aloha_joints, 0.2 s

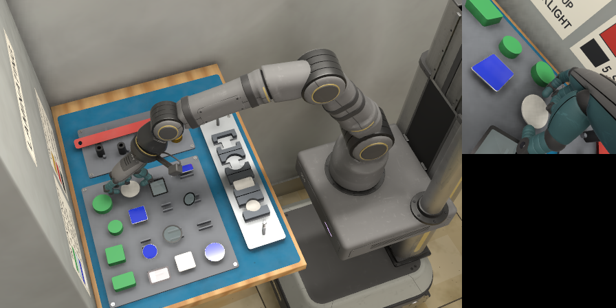R joints 9 24 0 84 8 36 -13, 604 -51 830, -1 0 -100, 100 0 -1, 30, tips 13 10 91, 13 69 91, 5 36 62. Torso joints 338. Base. Camera 614 655 1980, -18 -52 -83, -94 33 0
[0.153, 0.424, 0.009, 1.464, 0.147, 0.626, -0.234, 0.37, 0.013, 0.010, 0.091, 0.013, 0.069, 0.091, 0.005, 0.036, 0.062, 0.338, 0.000, 0.000, 0.000]

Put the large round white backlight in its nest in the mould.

[0.153, 0.425, 0.009, 1.467, 0.147, 0.622, -0.234, 0.37, 0.013, 0.011, 0.091, 0.013, 0.068, 0.091, 0.005, 0.037, 0.062, 0.338, 0.000, 0.000, 0.000]
